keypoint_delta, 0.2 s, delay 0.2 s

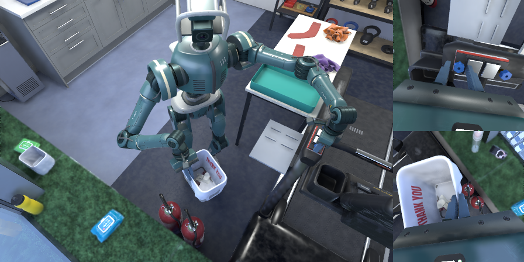R -43 966 394, 25 88 -40, -85 0 -53, 5. L 500 854 485, 0 100 0, 58 0 82, 38. Base. Camera 1990, -1 83 55, 100 2 0

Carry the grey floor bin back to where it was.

R492502501497500498504500503 L500494501501500500500500500 B500500500
